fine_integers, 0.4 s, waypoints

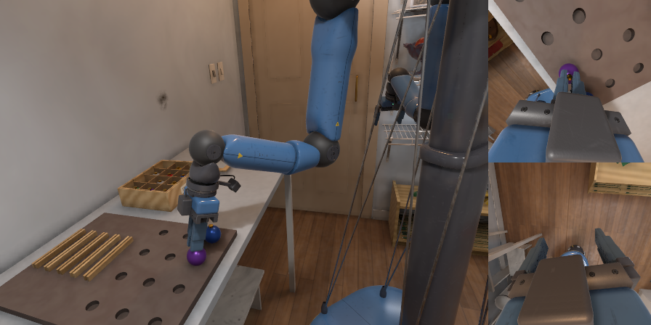R 412 -432 80, 29 -19 -94, -54 -84 0, 94. L 71 628 69, 0 27 -96, 100 2 0, 11. Base. Camera -489 751 477, 84 -40 -37, -46 -88 -9
41226,-43182,8041,28787,-8461,5080,9400,7098,62818,6927,-20538,-20924,-2918,1119,0,0,0

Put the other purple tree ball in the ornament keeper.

41238,-43166,8053,28785,-8460,5077,9400,7899,62662,12472,-20733,-20757,-2934,896,6,-9,-1
